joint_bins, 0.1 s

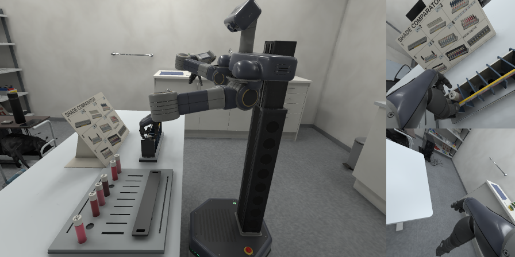R joints 40 103 85 86 -65 -93 -84, 222 -672 265, 0 0 -100, 77 -64 0, 96, tips 15 -12 123, 21 106 124, 4 106 125, -13 107 122, -28 104 102. L joints 19 86 -101 103 47 -79 91, 475 13 109, -2 0 -100, -100 0 2, 26, tips 15 -18 124, 15 -75 125, 6 -43 72, -10 -40 62, -21 -39 56. Torso joints 514. Base. Camera 288 955 550, -3 -92 -38, -100 2 4

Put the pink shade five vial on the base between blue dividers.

128 128 128 128 128 128 128 255 128 128 128 128 128 128 128 128 128 128 128 128 128 128 128 128 128 128 128 128 128 128 69 128 128 128 128 128 128 128 128 128 128 128 129 128 128 129 128 128 128 128
